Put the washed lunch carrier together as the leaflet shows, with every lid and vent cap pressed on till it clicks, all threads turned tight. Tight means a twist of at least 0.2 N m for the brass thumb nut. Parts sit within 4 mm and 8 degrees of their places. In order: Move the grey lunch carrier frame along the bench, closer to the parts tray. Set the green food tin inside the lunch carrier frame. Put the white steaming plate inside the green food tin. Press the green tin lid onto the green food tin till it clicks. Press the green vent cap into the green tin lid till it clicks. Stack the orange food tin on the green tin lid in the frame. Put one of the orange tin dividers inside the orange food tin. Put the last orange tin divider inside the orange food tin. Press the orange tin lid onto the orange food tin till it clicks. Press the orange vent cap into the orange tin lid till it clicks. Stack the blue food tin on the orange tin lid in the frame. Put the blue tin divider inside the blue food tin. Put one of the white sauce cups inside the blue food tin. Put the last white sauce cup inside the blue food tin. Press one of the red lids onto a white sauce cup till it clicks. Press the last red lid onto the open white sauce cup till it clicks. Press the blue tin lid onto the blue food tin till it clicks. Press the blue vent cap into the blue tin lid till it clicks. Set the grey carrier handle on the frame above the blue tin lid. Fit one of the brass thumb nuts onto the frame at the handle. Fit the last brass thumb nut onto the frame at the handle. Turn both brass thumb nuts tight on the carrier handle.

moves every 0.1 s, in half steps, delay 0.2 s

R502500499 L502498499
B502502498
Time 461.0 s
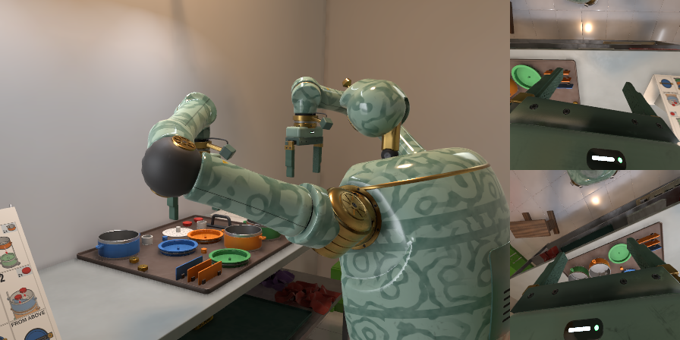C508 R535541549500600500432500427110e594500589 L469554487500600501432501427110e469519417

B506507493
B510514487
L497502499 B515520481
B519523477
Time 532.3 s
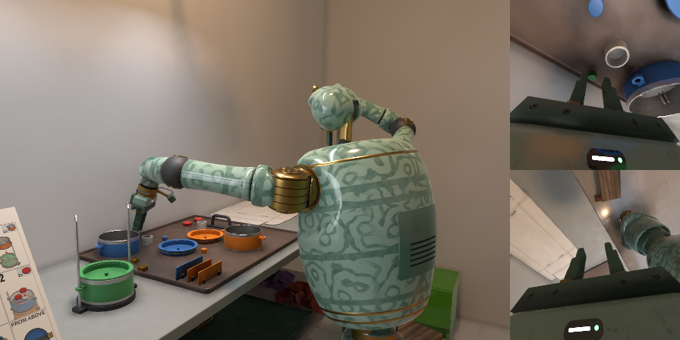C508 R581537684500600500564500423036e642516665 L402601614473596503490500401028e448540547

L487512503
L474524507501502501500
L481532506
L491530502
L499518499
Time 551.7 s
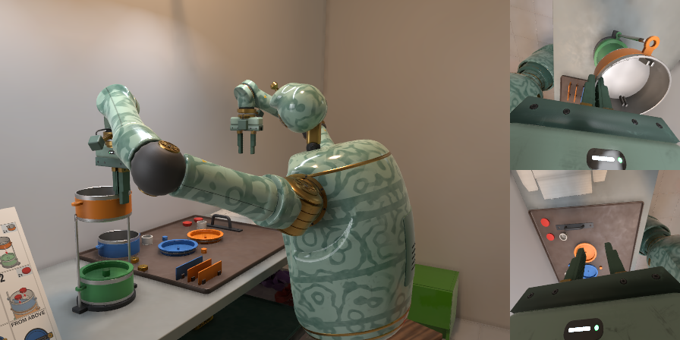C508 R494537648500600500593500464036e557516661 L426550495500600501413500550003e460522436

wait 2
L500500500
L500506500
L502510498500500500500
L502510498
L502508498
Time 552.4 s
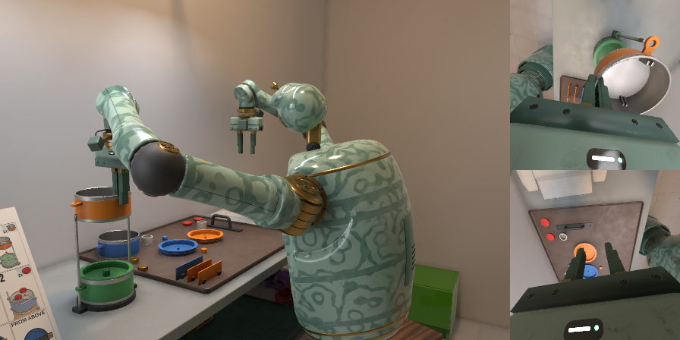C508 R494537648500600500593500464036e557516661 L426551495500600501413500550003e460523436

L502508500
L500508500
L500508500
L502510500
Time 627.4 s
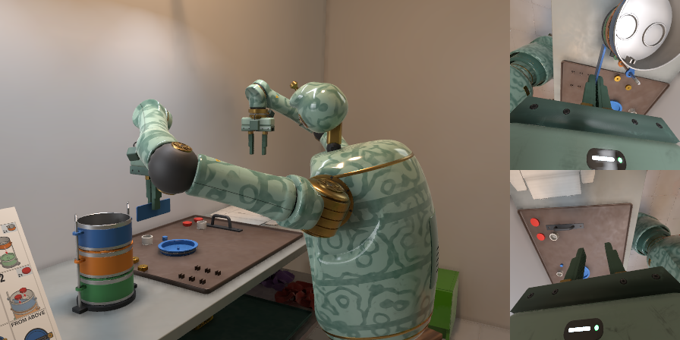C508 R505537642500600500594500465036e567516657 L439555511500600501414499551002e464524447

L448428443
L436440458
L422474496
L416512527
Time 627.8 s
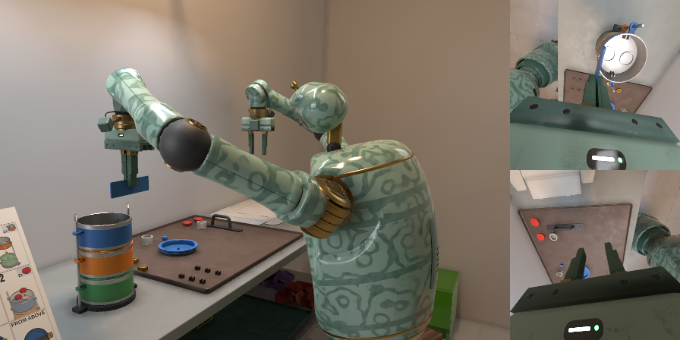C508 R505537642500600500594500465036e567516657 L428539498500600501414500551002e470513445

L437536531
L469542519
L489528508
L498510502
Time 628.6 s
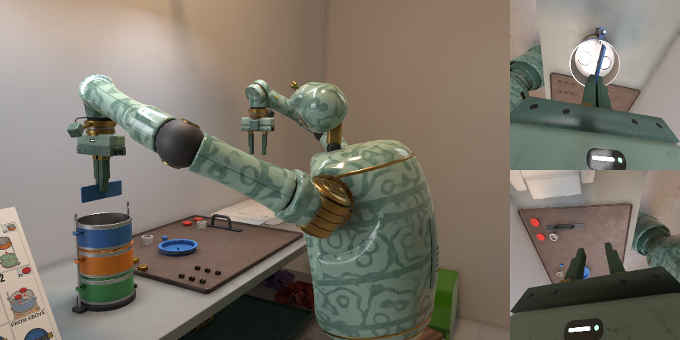C508 R505537642500600500594500465036e567516656 L413545502500600500414499551002e465514458

hold
L502522500
L502544502
L502548500
L502540500502500498500
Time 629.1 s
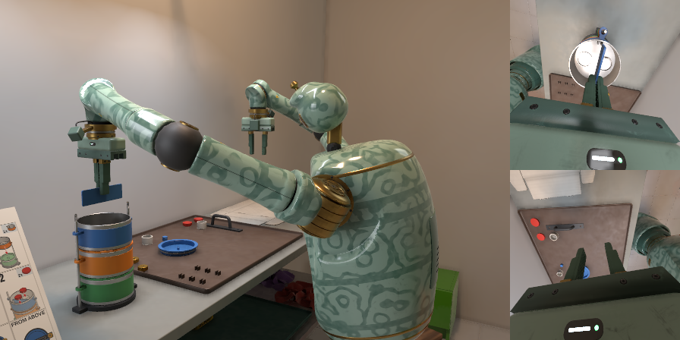C508 R505537642500600500594500465036e567516656 L413548503500600500414500551002e465515457

L502522502
hold
hold
hold
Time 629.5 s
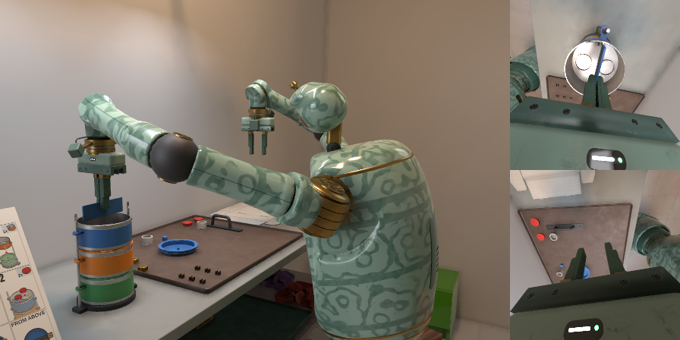C508 R505537642500600500594500465036e567516656 L413555503501600501414500551002e463520455

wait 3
L502502500
L502506498
L502510498
L502510500
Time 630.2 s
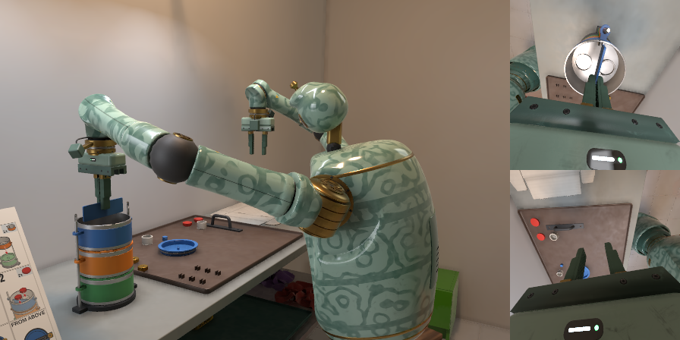C508 R505537642500600500594500465036e567516656 L413556503501600501414500551002e463520454

L502510500500500502500
L500508500
L500508498
L502510498
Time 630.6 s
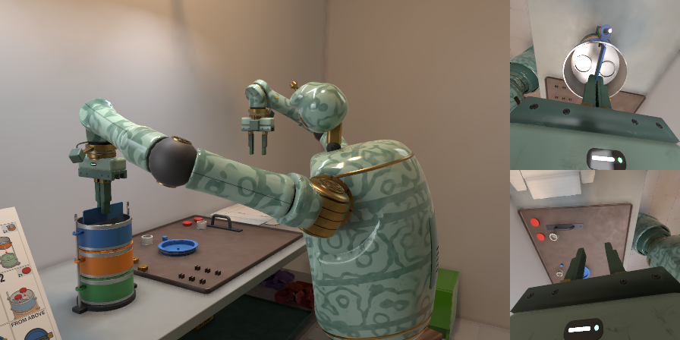C508 R505537642500600500594500465036e567516656 L413558503500600501414500551002e463522453

L502512500
L502510500
L502508500
L502510500
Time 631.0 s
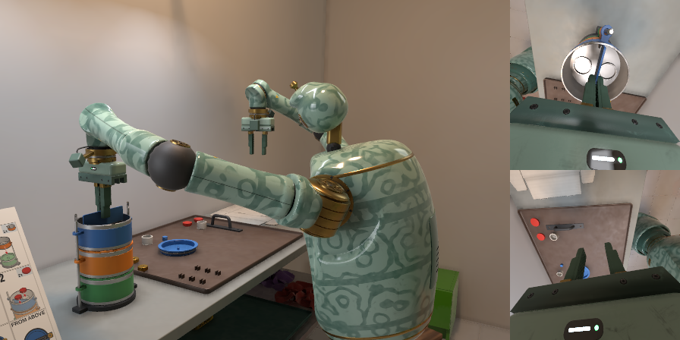C508 R505537642500600500594500465036e567516656 L413561502500600501414500551002e463523452

L500510500
L500510500
L502510500
L502510500
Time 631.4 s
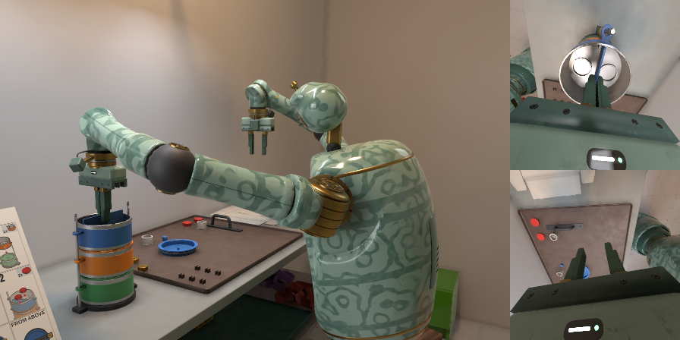C508 R505537642500600500594500465036e567516656 L413563503500600501414500551002e463525452

L502510500
L502510500
L502510498
L500510498
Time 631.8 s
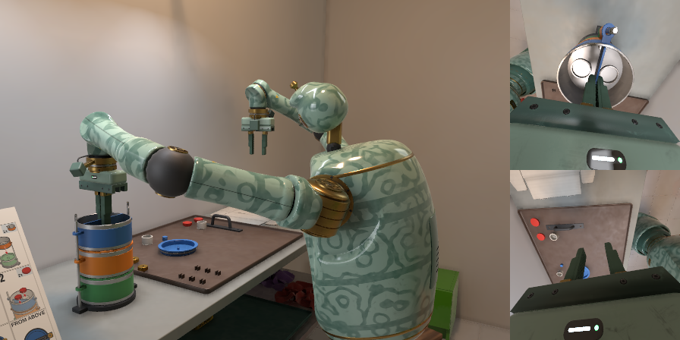C508 R505537642500600500594500465036e567516656 L413566503500600501414499551002e462526451

L500510500
L502510500
L502508500
L502510500
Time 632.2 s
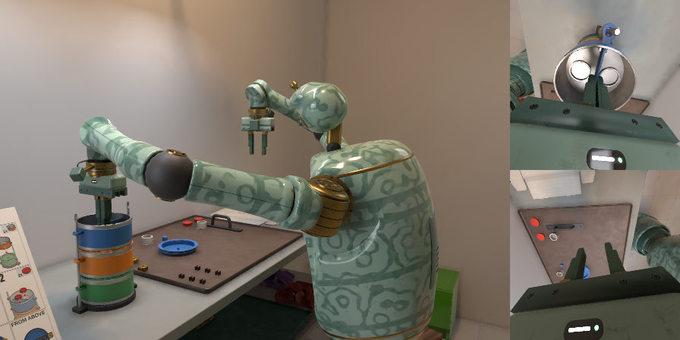C508 R505537642500600500594500465036e567516656 L413568503500600501414500551002e462528451

L502510500
L502508500
hold
L500502500500500500500
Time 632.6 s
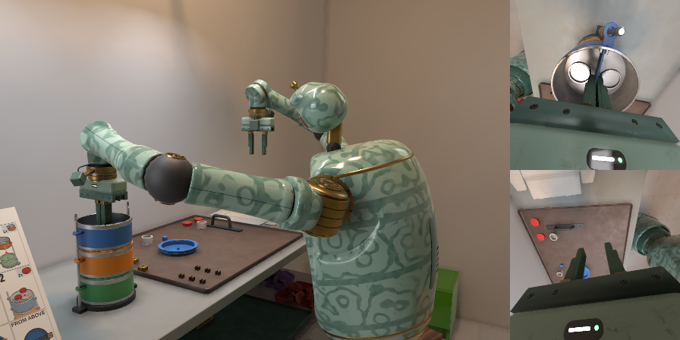C508 R505537642500600500594500465036e567516656 L413570502500600501414500551002e462529450

hold
hold
L500500500
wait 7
L502498500500500500512
hold
hold
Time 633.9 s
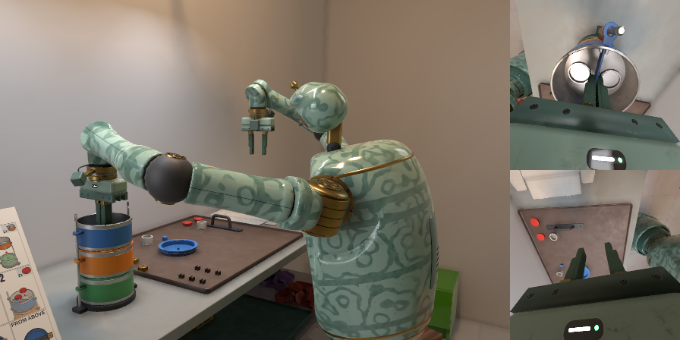C508 R505537642500600500594500465036e567516656 L413570503500600500414500551002e462529450

hold
L500500500
hold
hold
L502494500
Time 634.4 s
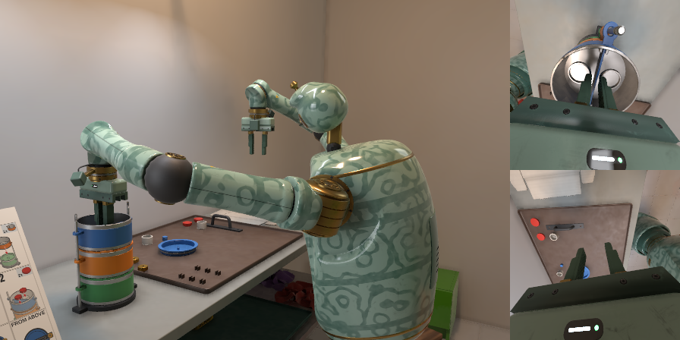C508 R505537642500600500594500465036e567516656 L413571503500600500414500551014e462529450

L502476500
L502454498
L502430500
L500416500
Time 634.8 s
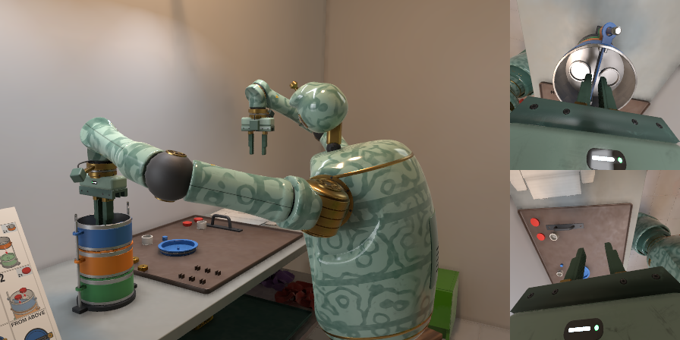C508 R504537642500600500594500465036e567516656 L413567503500600500414500551014e462528451

L502428500
L502452500
L500476500
hold
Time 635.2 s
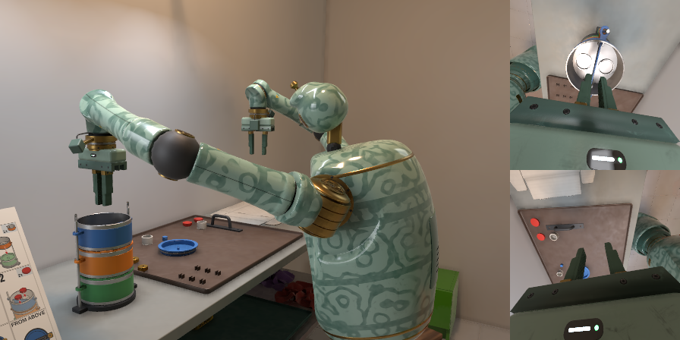C508 R505537642500600500594500465036e567516656 L413552503500600500414500551014e464519455

hold
hold
B501498496
B504491484
L502498502 B507481467
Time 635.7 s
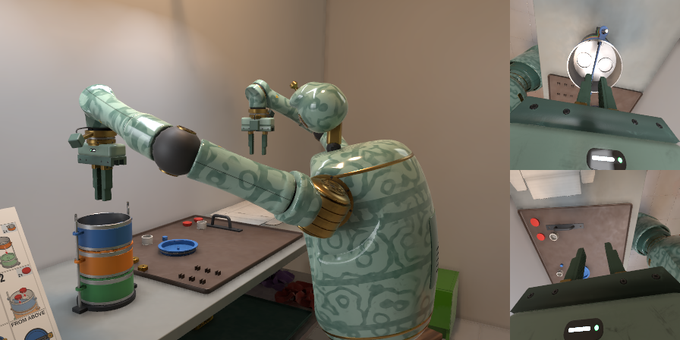C508 R505537642500600500594500465036e567516656 L413550503500600500414500551014e464517456

B510472452
B512466441
B513463436
B514463435
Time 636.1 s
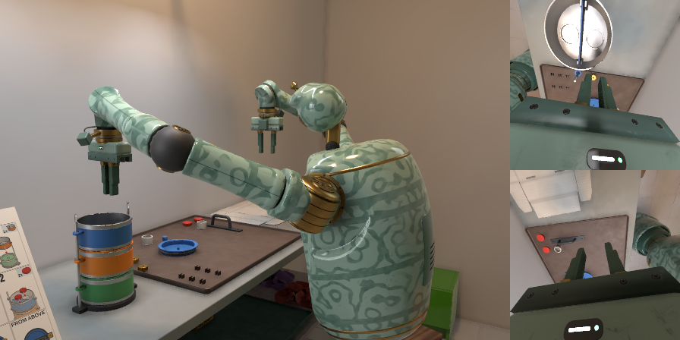C508 R516537657500600500590500457036e580516665 L412550526500600501419499559014e459517475

B513465439
B510471449
B507479464
B504489480
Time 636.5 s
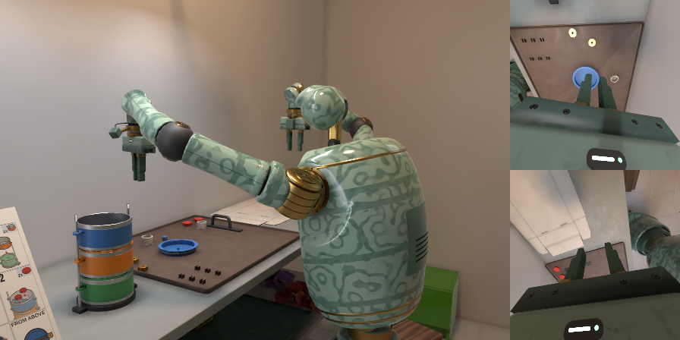C508 R545537685500600500580500440036e609516680 L418550577500600500432500573014e454517517

hold
hold
hold
hold
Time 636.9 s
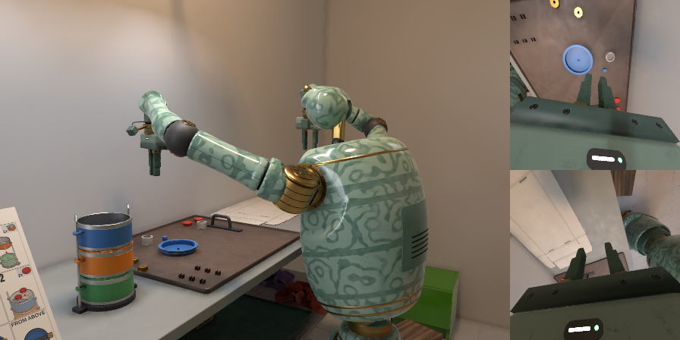C508 R558537693500600499576500434036e621516684 L423550594500600500437500578014e454517532

hold
hold
hold
L498514504500508500534
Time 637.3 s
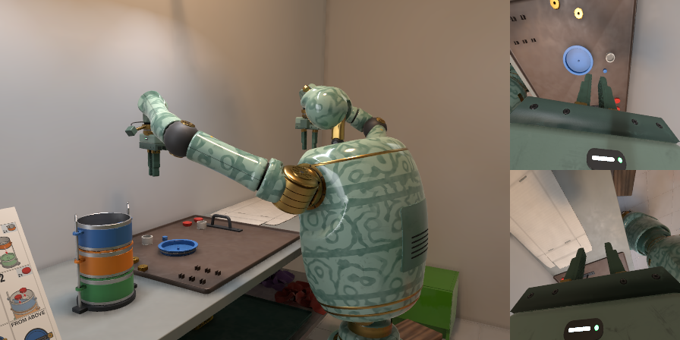C508 R557537693500600500576500435036e621516684 L422550594500600500437500578014e454517532

L495534510500516500500
L489558516500526500500
L483576522500534500500
L484586527500540500500
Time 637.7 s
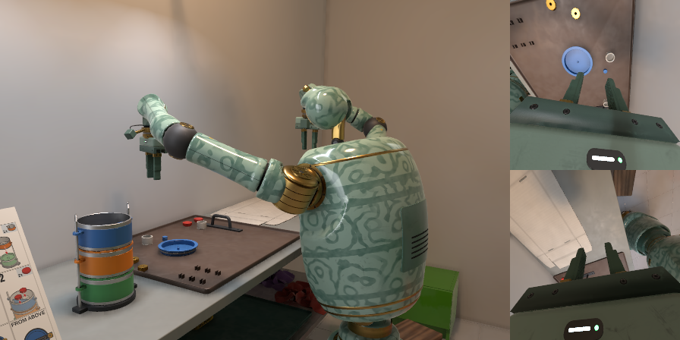C508 R557537692500600500576500435036e621516684 L422554595500600500442500581048e453519532

L482590528500542500500
L482592528500542500500
L482592528500542500500
L481590526501542502500
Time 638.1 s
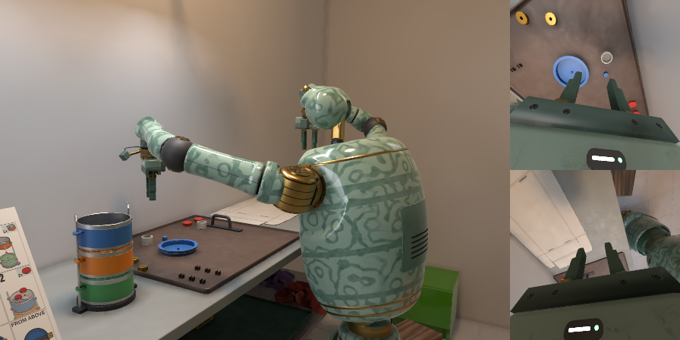C508 R557537692500600500576500435036e621516684 L418572601500600500468500595048e451528537

L483586522501538502500
L490570514501522502500
L497548507501508502500
L498524501
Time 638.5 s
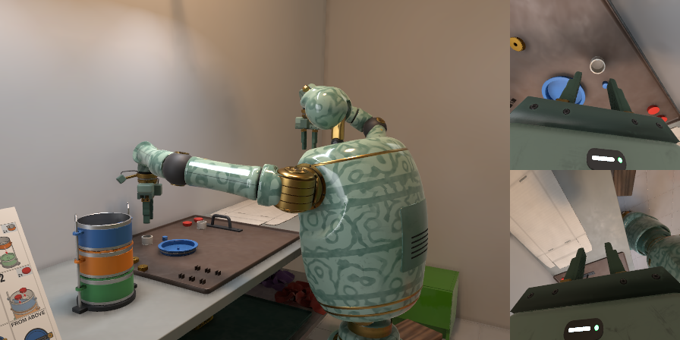C508 R557537692500600500576500435036e621516684 L414592606500600500498500600048e451539544

hold
hold
hold
hold
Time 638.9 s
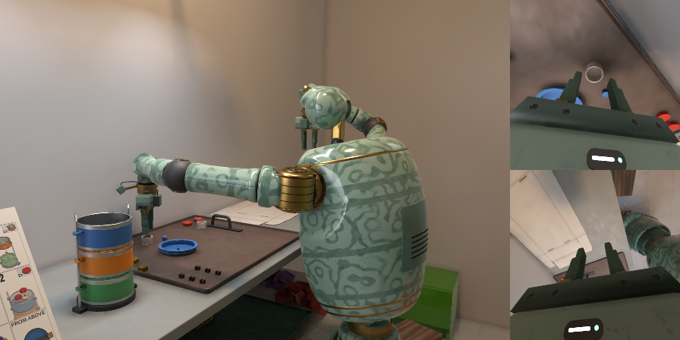C508 R557537692500600500576500435036e621516684 L413599607500600500502500600048e451543545

L498514497500498500500
L497530495
L498536497
L499532498
L502518499
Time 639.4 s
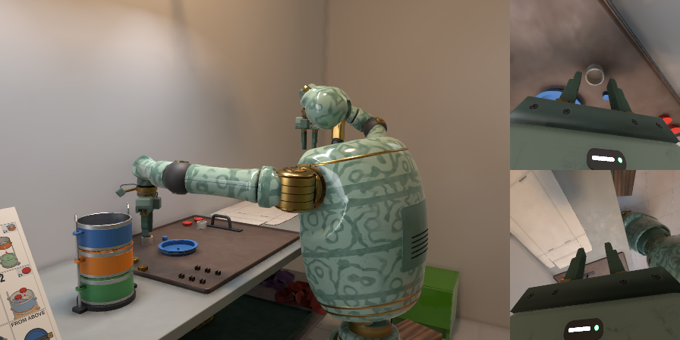C508 R557537692500600500576500435036e621516684 L412603607500600500501500600048e451544545

hold
hold
L500498500
L500498500500500500497
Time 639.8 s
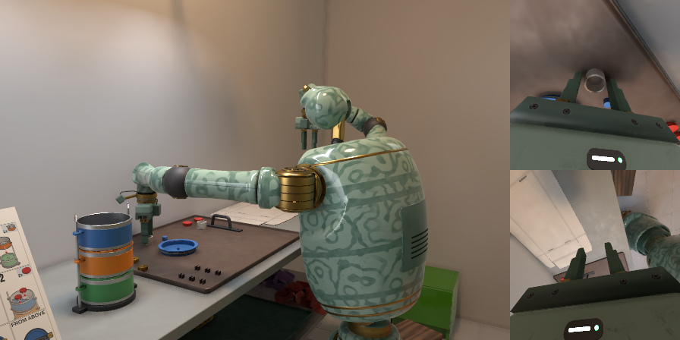C508 R557537692500600500576500435036e621516684 L412607607500600500501500600048e451547545

hold
L502498499500500500497
hold
L500500500500500500497
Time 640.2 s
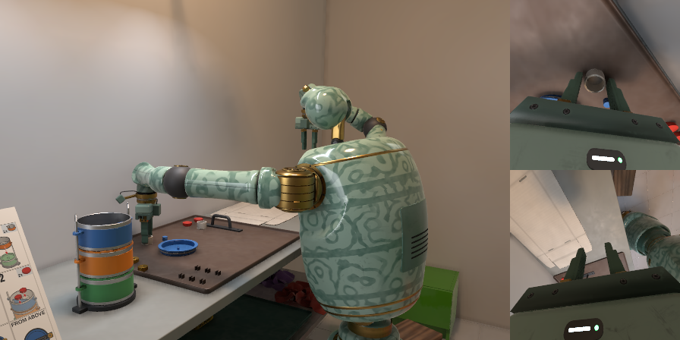C508 R557537692500600500576500435036e621516684 L412607607500600500501500600042e451547545

hold
L502498499500500500497
hold
L499498498500500500497
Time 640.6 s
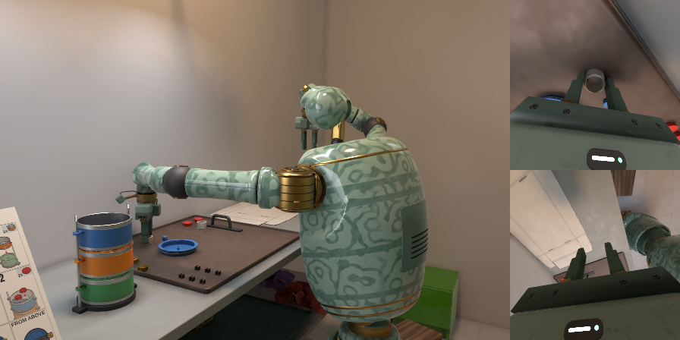C508 R557537692500600500576500435036e621516684 L412607607500600500501500600036e451547545

hold
L502500499
hold
hold
hold
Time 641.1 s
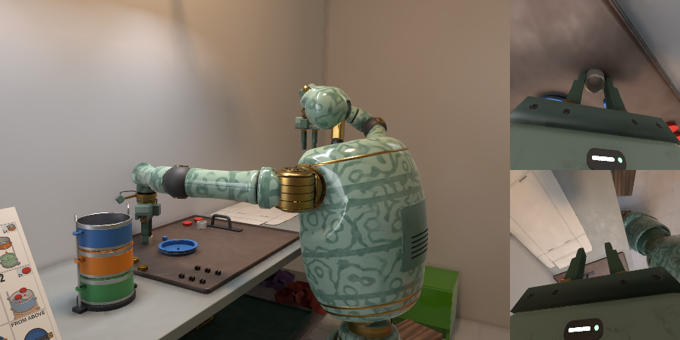C508 R557537692500600500576500435036e621516684 L412607607500600500501500600034e451547545

L502472496
L504442491500502500500
L507418474500516500500
L513408457500530500500
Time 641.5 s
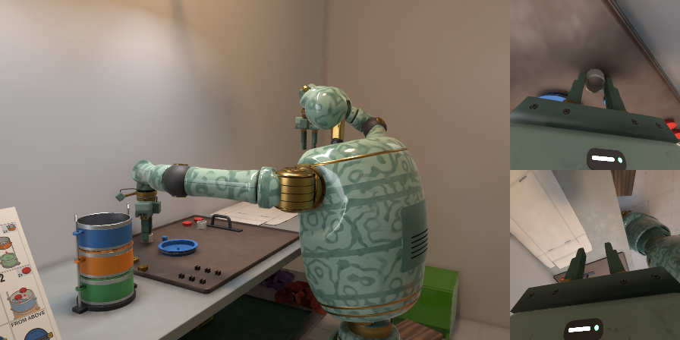C508 R557537693500600500576500435036e621516684 L412603606500600500501500600034e450546545

L515406445499534498500
L517404440499536498500
L518406442499538498500
L518404439499538498500
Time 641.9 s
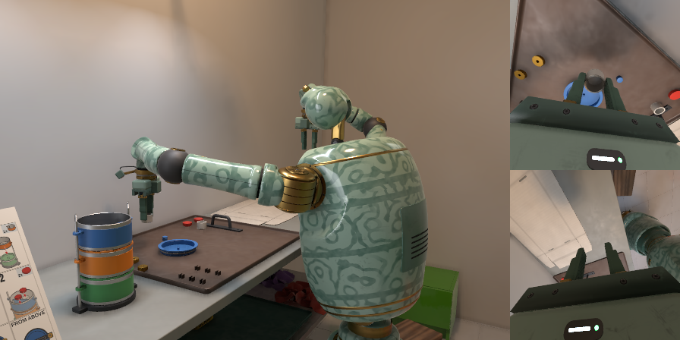C508 R557537692500600500576500435036e621516684 L415583597500600500522500597034e449534534

L518406439499536498500
L518408442499536498500
L515414445499534498500
L514422451499530498500
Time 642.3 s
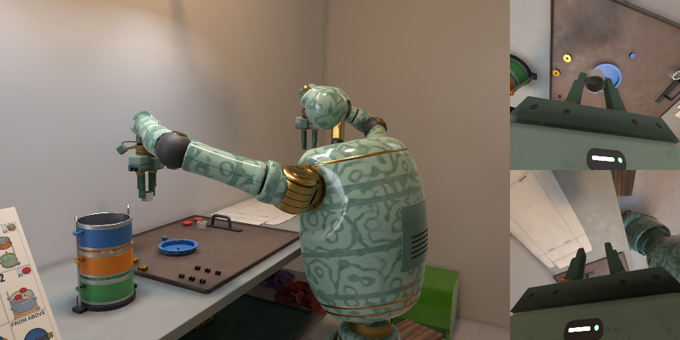C508 R557537692500600500576500435036e621516684 L419563584499600500549500587034e451523521

L509446466499520498500
L505470482500512500500
L502486492
hold
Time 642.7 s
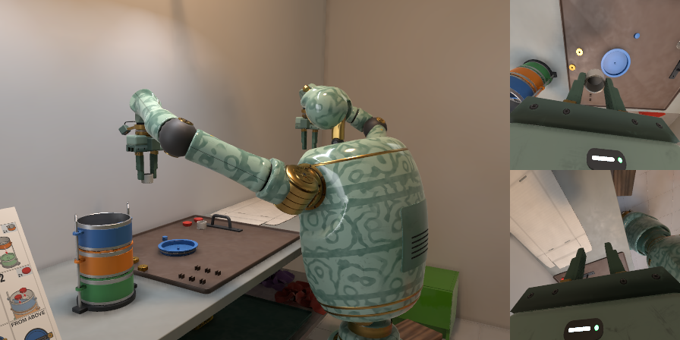C508 R557537692500600500576500435036e621516684 L421549575500600500564500577034e455515514

hold
hold
B498502501
B494508506
B488517512
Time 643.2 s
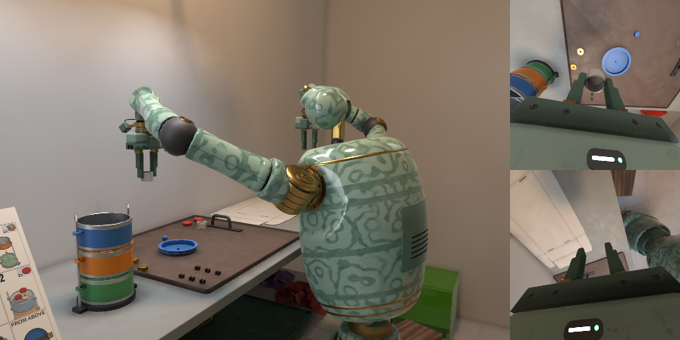C508 R557537692500600500576500435036e621516684 L421548574500600500565500576034e455514513

B482526518
B477532522
B473536526
B471538527
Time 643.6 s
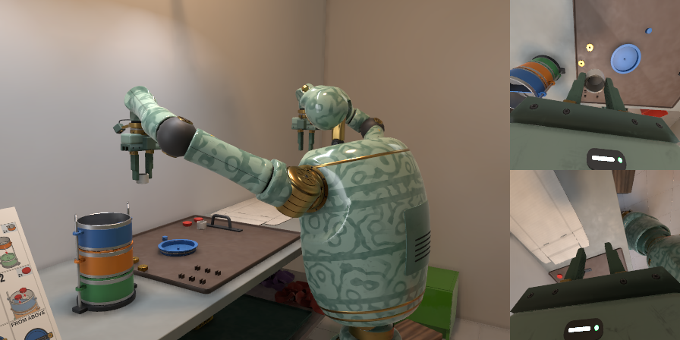C508 R552537683500600499578500437036e615516676 L420548561500600500563500578034e456514501

B471539528
B473538526
B477533523
B481526519
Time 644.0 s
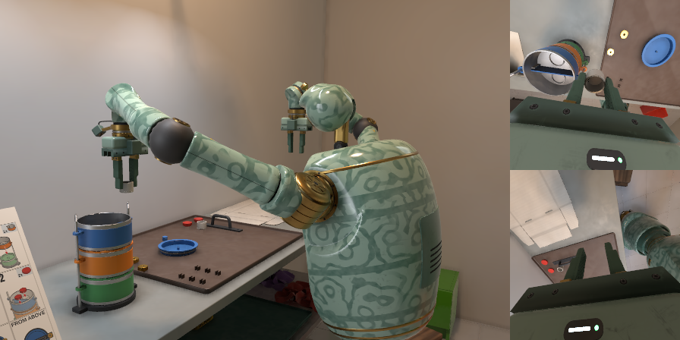C508 R539537659500600500583500444036e604516658 L418548526500600500556500583034e459514469

B486519514
L503498503 B493510507
hold
hold
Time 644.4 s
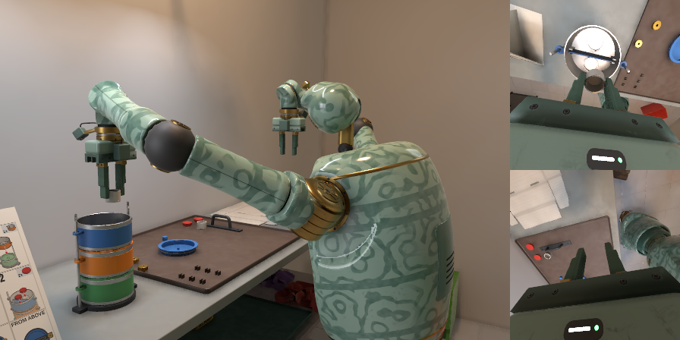C508 R532537640500600500586500449036e596516644 L419548501500600501551500586034e463514447

hold
hold
hold
hold
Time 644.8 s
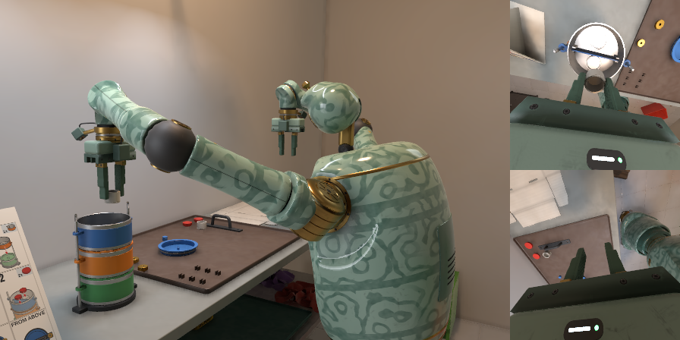C508 R531537640500600500586500449036e596516643 L419548500500600500551500586034e463514446

hold
L504520494
L504544490502500499500
L503568492
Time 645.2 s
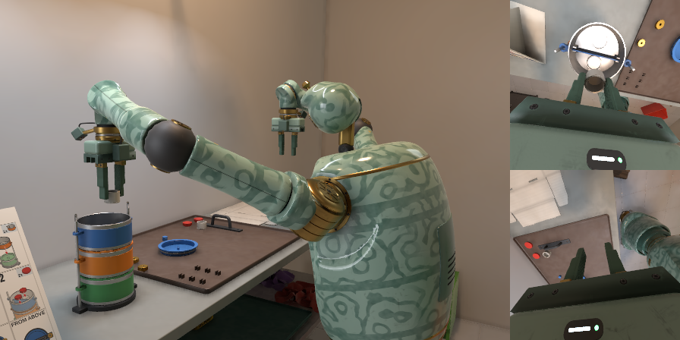C508 R531537640500600500586500449036e596516643 L419548500500600500551500586034e463514446

L501580497
L502566499
L502542499
L502520499
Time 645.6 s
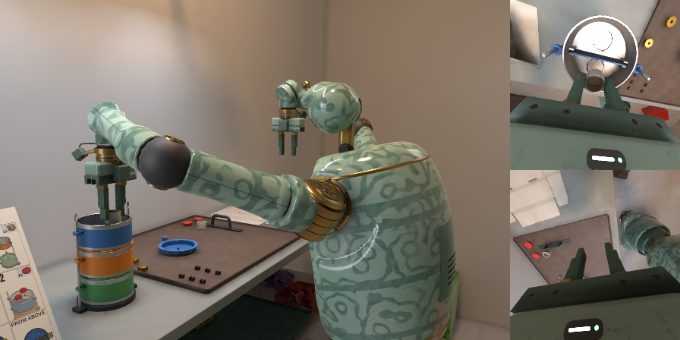C508 R531537640500600500586500449036e596516643 L419562498500600501551499586034e461522441

hold
hold
hold
hold
hold
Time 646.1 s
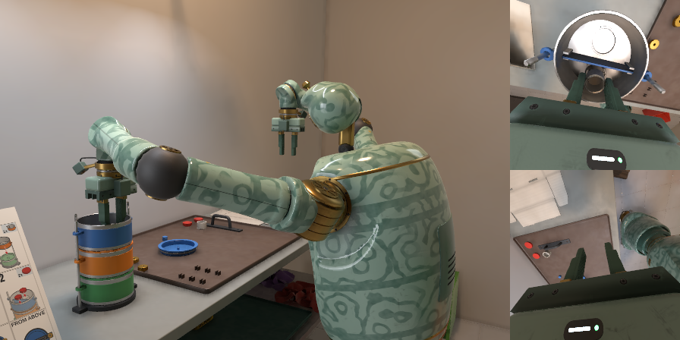C508 R531537640500600500586500449036e596516643 L419568499500600501551499586034e461525440

hold
L502502499
L500506500
L501510502
L501510502
L500510500
L502510499
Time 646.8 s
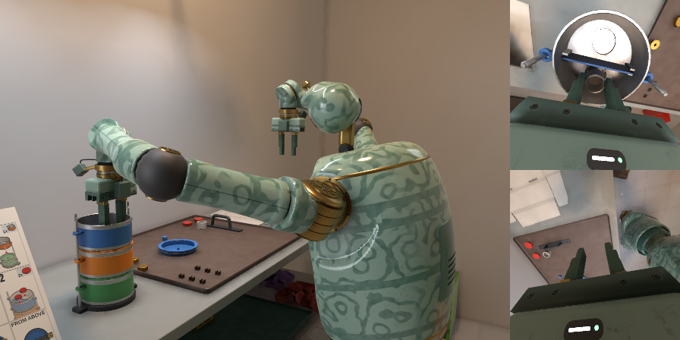C508 R531537640500600500586500449036e596516643 L419569499500600501551499586034e461526440

L502510499
L502510499
L502508499
L500504500
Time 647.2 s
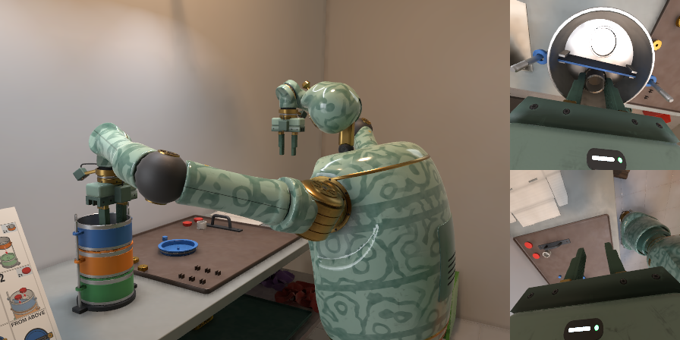C508 R531537640500600500586500449036e596516643 L419572499500600501551499586034e460527439

hold
hold
L500500500
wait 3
L500500500500500500510
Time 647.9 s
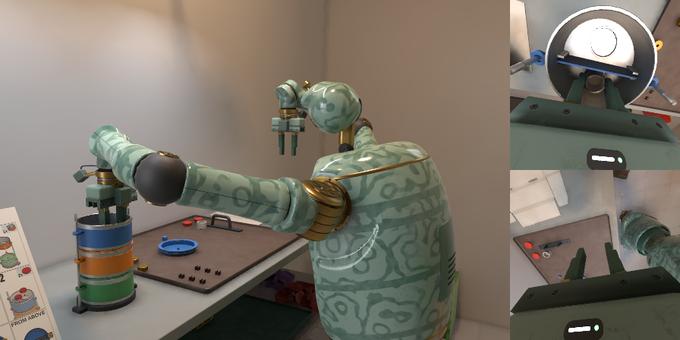C508 R531537640500600500586500449036e596516643 L419572499500600501551499586034e460527439

hold
hold
hold
L501476497
L501448497
